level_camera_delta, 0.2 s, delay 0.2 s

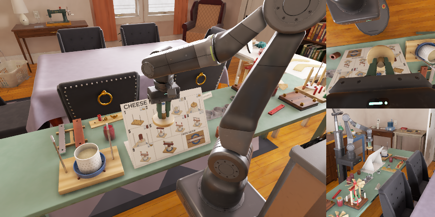R 8 446 615, 1 100 1, -93 1 -37, 21. Base. Camera 731, 1 56 83, 100 -1 0

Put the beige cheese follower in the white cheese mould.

R385496444499500501480 B500500500
